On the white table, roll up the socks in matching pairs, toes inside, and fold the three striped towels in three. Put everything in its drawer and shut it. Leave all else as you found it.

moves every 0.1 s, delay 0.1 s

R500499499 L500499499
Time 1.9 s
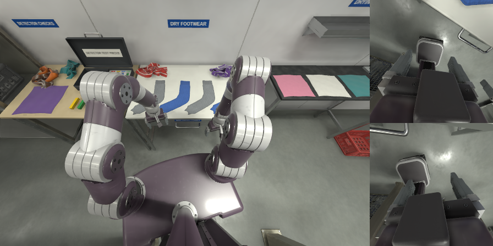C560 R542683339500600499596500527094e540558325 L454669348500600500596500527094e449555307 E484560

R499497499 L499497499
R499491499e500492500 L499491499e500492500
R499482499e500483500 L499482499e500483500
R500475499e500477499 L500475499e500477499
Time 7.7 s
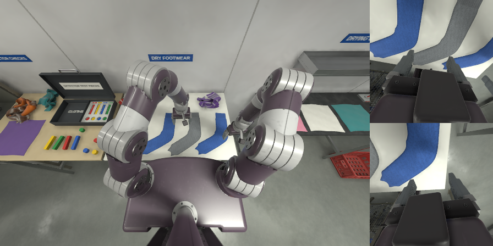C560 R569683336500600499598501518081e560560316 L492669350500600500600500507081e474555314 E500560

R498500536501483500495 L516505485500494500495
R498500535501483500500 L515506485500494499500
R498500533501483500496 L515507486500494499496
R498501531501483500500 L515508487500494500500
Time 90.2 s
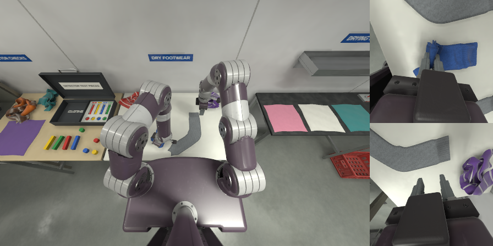C560 R524676376500600500505500600042e531565332 L446697334459589519538497593013e472577326 E500560

L502496499488495505500
L502497499488494505500
L501498499488494505500
L501499499487494504500
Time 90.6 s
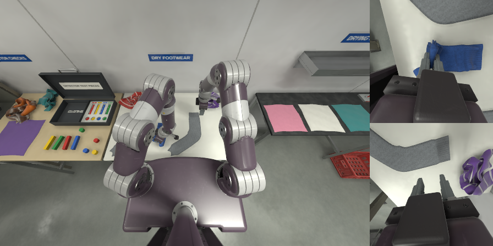C560 R524676376500600500505500600042e531565332 L447696334452588500530516594013e475576332 E500560

L502499500487493503500
L503500502487493502500
L504501504487493502500
L504501505487493502500
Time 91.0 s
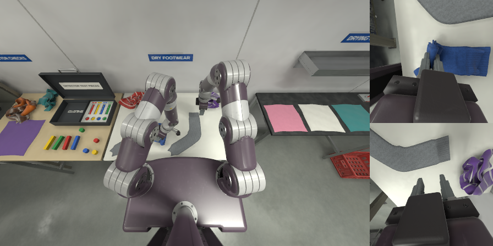C560 R524676376500600500505500600042e531565332 L448696335450584479520535592013e474580336 E500560

L503501506487493503500
L503501506487493503500
L502501506487493502500
L501502506486496502500
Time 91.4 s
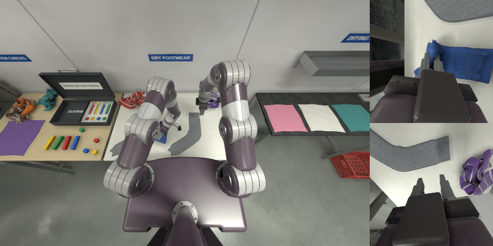C560 R524676376500600500505500600042e531565332 L450696338450576459509552585013e472589340 E500560

L500504506484498502500
L500507506483500502500
L500508506485500502500
L499505503491500501500
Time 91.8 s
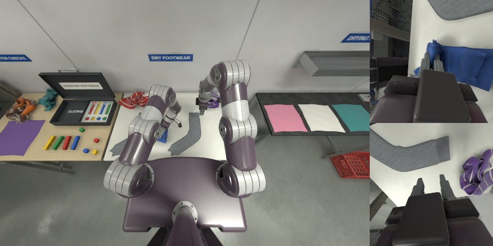C560 R524676376500600500505500600042e531565332 L450698341450563441506571571013e471604343 E500560

hold
L499500499
hold
hold
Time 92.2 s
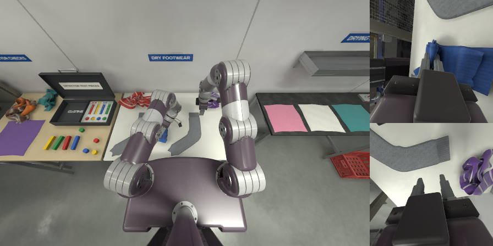C560 R524676376500600500505500600042e531565332 L450699342450560438505574567013e470606343 E500560

hold
hold
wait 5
L500498496499500500510
L499497493499500500519
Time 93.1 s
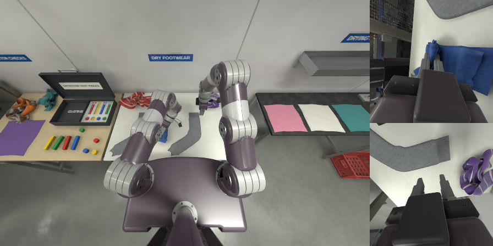C560 R524676376500600500505500600042e531565332 L450699342450560438505574567016e470606343 E500560

L499495494
L501492498501500500506
L510485510505500500500
L516478519509500500506
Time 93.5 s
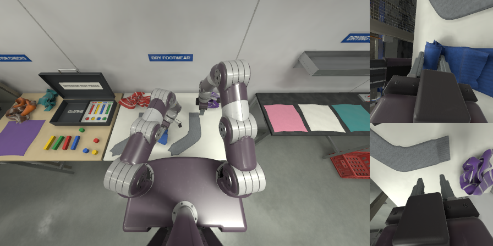C560 R524676376500600500505500600042e531565332 L451697340450560438505574567038e471602342 E500560

L512480515512500499500
L504486505513500499505
L499490499514500499500
L497491498514500498506
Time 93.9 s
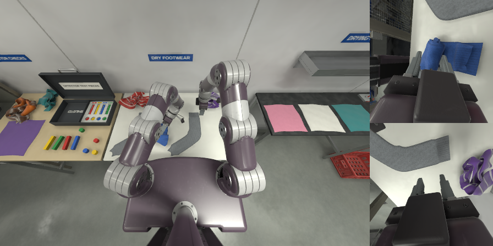C560 R524676376500600500505500600042e531565332 L454690346450572452506558581049e473589340 E500560

L497492499513500498500
L497494499513500499505
L497496499514500499500
L497497498514500499510
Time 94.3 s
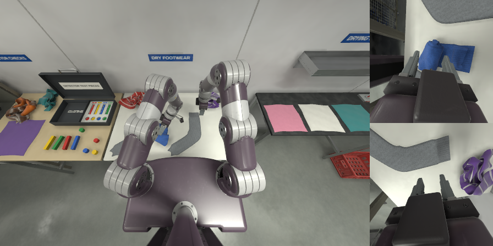C560 R524676376500600500505500600042e531565332 L453688345451580465507543590060e472579336 E500560

L497498497515500499500
L497500496516500499509
L498502494517500499500
L498504492517500499509
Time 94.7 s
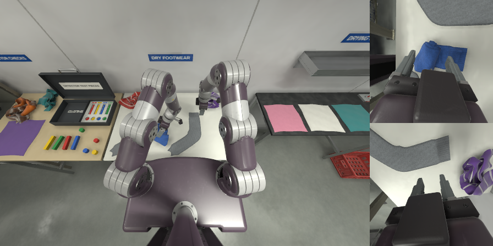C560 R524676376500600500505500600042e531565332 L452688345453587485508522597079e473572332 E500560

L498506490517500498500
L499507489516500498500
L500504492510500498500
hold
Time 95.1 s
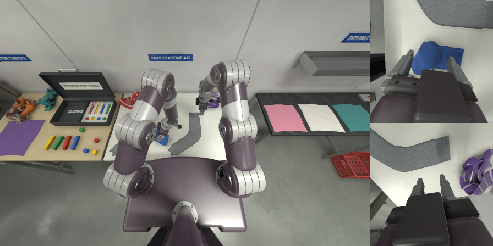C560 R524676376500600500505500600042e531565332 L451691341454589505508498600088e475571329 E500560

L500499500501500500500
hold
hold
L495504493502504499494e499504502
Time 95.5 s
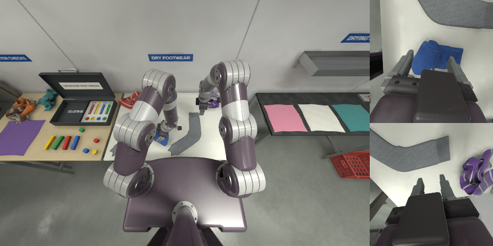C560 R524676376500600500505500600042e531565332 L451691341455589507508497600088e475571329 E500560

L491509488505508499487e499508503
Re501501501 L491511488506510498500e497511499
L494511490505510498497e496512498
L496511493504507498500
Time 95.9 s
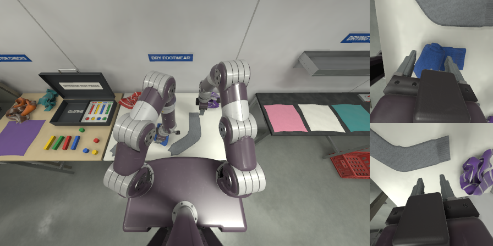C560 R524676376500600500505500600042e531565332 L448695338458589517519490598072e474575329 E500560

L498512496503503498496
L499512498503500499500
L499512498502500499496
L499512499502500499500
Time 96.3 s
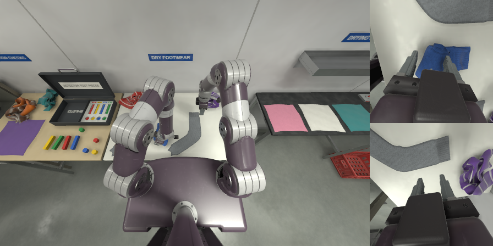C560 R524675376500600500505500600042e531564332 L447699336460589523523485596064e474580330 E500560

L499511498502500500500
L500507498502500500500
hold
hold
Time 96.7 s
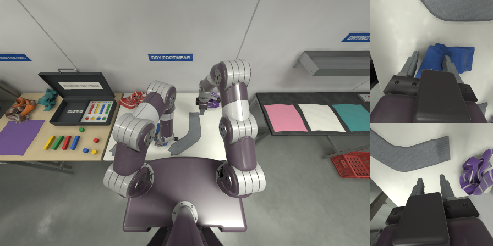C560 R524675376500600500505500600042e531564332 L447703337461588526523482596064e475584330 E500560

hold
hold
L499501498
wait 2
L500501500500500500491
L500501502501500500483
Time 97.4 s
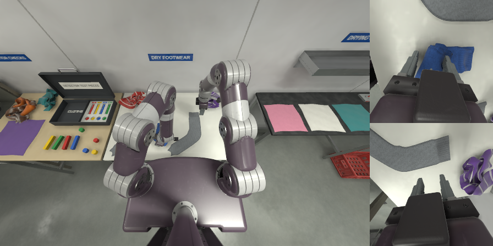C560 R524675376500600500505500600042e531564332 L447703337461588526523482596063e474584330 E500560

L500501503502500499500
L500501502502500499490
L500501502503500499500
L499501501503500500490
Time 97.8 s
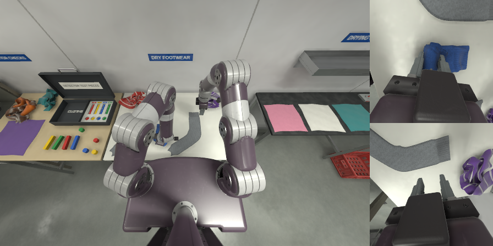C560 R524675376500600500505500600042e531564332 L448703338462587530523477595038e474584330 E500560

L499500501504500499490
L499501500505500499490
L499501499506500499490
L499501499506500499490
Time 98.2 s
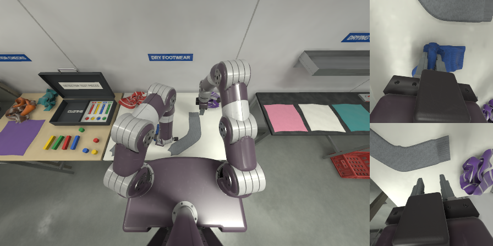C560 R524675376500600500505500600042e531564332 L448702339463585537522469592021e475585329 E500560

L499500499506500498490
L499500499506500498492
L500500500504500499492
L500501500502500500493
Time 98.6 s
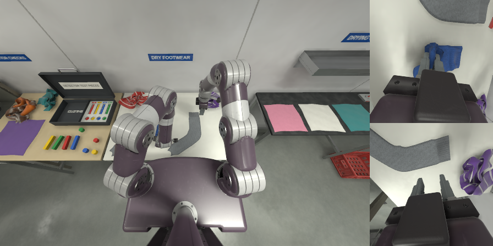C560 R524675376500600500505500600042e531564332 L448702339465583544521461590014e475587328 E500560

L499501499500500500493
L499500499500501500493
hold
hold
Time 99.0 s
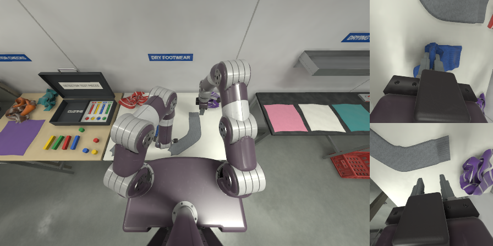C560 R524675376500600500505500600042e531564332 L448702339466583545522461589014e475588328 E500560

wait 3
L500497497494499502500
L501493494487499504500
L502491494484499504500
L503491495484498504500
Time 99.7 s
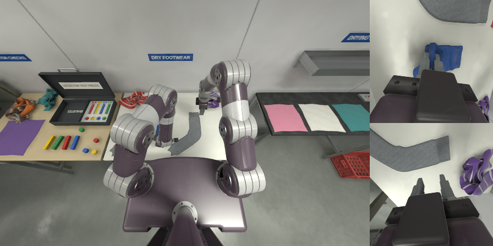C560 R524675376500600500505500600042e531564332 L448700337463586535522472593014e475582328 E500560

L503491498484498504500
L503492500484497504500
L503492500483497504500
L503493501483497504500
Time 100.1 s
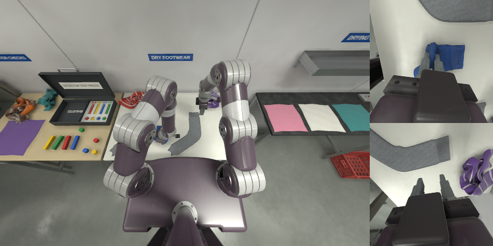C560 R524675376500600500505500600042e531564332 L449697337457589513519495598014e476576331 E500560

L503495502483497504500
L503497502483497504500
L502498502482497503500
L502499504482496503500
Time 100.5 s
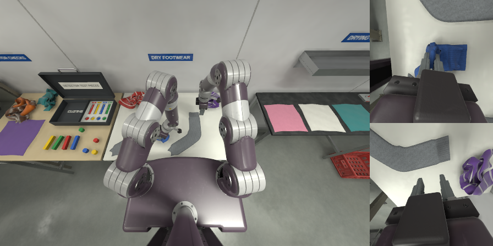C560 R524675376500600500505500600042e531564331 L451695338452587489514520597013e475577334 E500560

L502500506482496503500
L503500508482496502500
L502500510483496502500
L501500511483497502500
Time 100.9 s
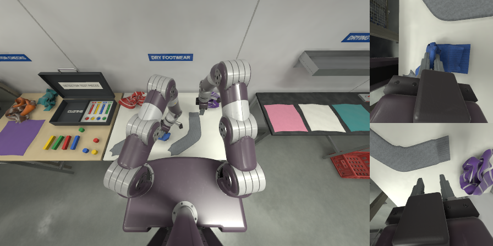C560 R524675376500600500505500600042e531564331 L452695342450579464508545589013e473587339 E500560

L500502511483498502500
L500505510483500502500
L500508511483500502500
L499509511485500502500
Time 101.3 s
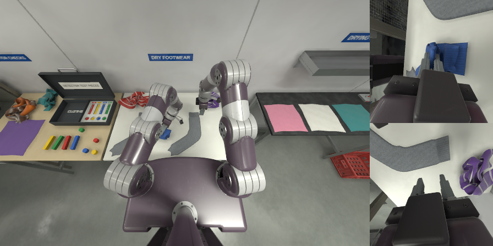C560 R524675376500600500505500600042e531564331 L453696347450566445505566575013e471604343 E500560

L498507506491500501500
hold
L499500498
hold
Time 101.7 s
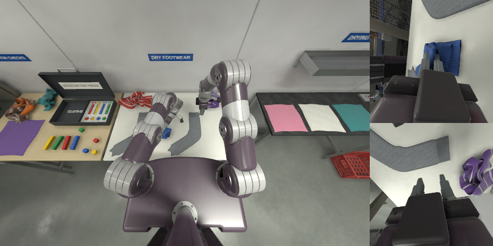C560 R524675376500600500505500600042e531564331 L453699349450559437504574567013e471612343 E500560

L500499499499501500500
hold
hold
hold
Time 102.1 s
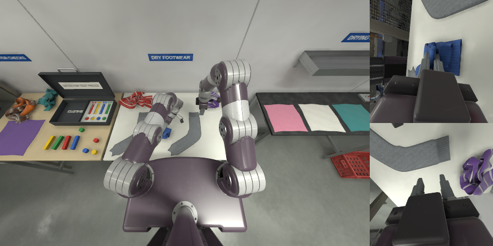C560 R524675376500600500505500600042e531564331 L453699349449559437504575567013e471612343 E500560

hold
hold
L499498495500500500510
L499497492500500500521
L499495493
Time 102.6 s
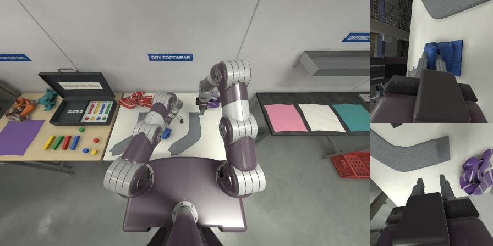C560 R524675376500600500505500600042e531564331 L453698348449559437504575567034e471611343 E500560

L501492499501500500506
L510484510505500500500
L518477520509500500505
L513479516512499500500
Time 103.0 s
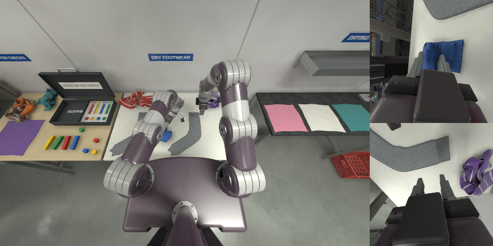C560 R524675376500600500505500600042e531564331 L457692352449563442505570572045e473604342 E500560

L504485506513500499505
L498488499514500499500
L497490498514500499505
L497492498514500499500
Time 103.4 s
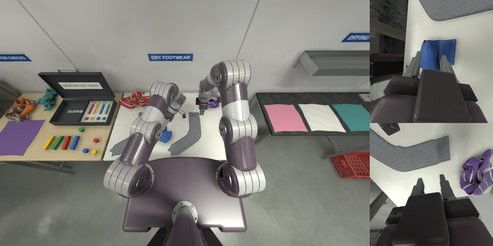C560 R524675376500600500505500600042e531564331 L457687353450574455505554584055e473590340 E500560

L496493499513500499505
L496494499513500499500
L496496498514500498510
L496499497514499496500
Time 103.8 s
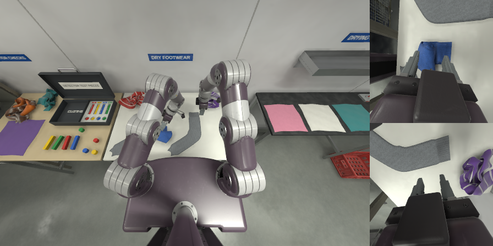C560 R524675376500600500505500600042e531564331 L455685353451582471506536593070e473579336 E500560

L496500496515499493509
L495501494515499491500
L494502492515499491509
L494503491515498491500
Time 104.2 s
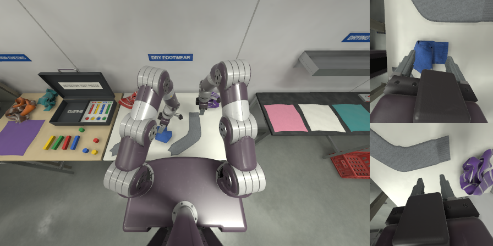C560 R524675376500600500505500600042e531564332 L453686351461592490507514599088e469569333 E500560

L496504491514498491500
L498503493508499494500
L500501495
hold
